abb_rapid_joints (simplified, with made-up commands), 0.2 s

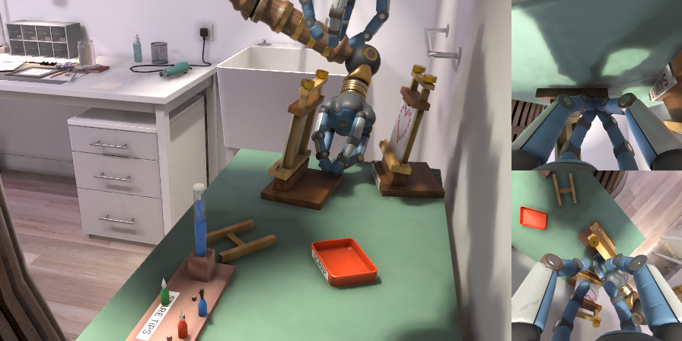R joints -6 66 -73 71 72 -96 -6, 612 240 1141, -16 6 -99, 20 98 2, 45, tips 0 -32 178, 33 0 179, 1 33 179, -33 0 179. L joints 46 46 -77 37 95 -87 -170, 625 309 854, -24 -71 -67, 82 22 -52, 1, tips 0 8 175, 10 -3 175, -2 -12 177, -13 -1 176. Torso joints 586. Camera 555 -733 1283, -8 92 -39, 100 9 1
T_ROB_R: MoveAbsJ [-6.1,66.1,-73.1,70.8,71.5,-96.4,-5.7], v10, fine, tool0;
T_ROB_R: g_MoveTo 45.5;
T_ROB_R: Set_thumb [0.0,-32.4,178.5];
T_ROB_R: Set_index [32.9,-0.4,179.1];
T_ROB_R: Set_middle [0.6,32.6,178.5];
T_ROB_R: Set_ring [-32.6,-0.1,178.7];
T_ROB_L: MoveAbsJ [46.0,45.6,-77.0,37.4,95.0,-86.9,-170.3], v10, fine, tool0;
T_ROB_L: g_MoveTo 1.4;
T_ROB_L: Set_thumb [0.0,8.5,174.9];
T_ROB_L: Set_index [10.3,-3.3,175.2];
T_ROB_L: Set_middle [-1.6,-12.5,176.8];
T_ROB_L: Set_ring [-12.6,-0.8,176.1];
Set_torso [586.3];

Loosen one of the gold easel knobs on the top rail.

T_ROB_R: MoveAbsJ [-6.2,66.2,-73.0,70.6,71.6,-96.4,-5.8], v10, fine, tool0;
T_ROB_R: g_MoveTo 45.8;
T_ROB_R: Set_thumb [0.0,-32.5,178.5];
T_ROB_R: Set_index [32.7,-0.5,179.1];
T_ROB_R: Set_middle [0.5,32.8,178.5];
T_ROB_R: Set_ring [-32.5,-0.1,178.7];
T_ROB_L: MoveAbsJ [45.5,45.4,-77.0,36.6,95.0,-86.7,-170.7], v20, fine, tool0;
T_ROB_L: g_MoveTo 0.0;
T_ROB_L: Set_thumb [0.0,9.7,176.0];
T_ROB_L: Set_index [8.2,-0.4,174.5];
T_ROB_L: Set_middle [0.3,-7.8,174.4];
T_ROB_L: Set_ring [-8.7,0.2,174.7];
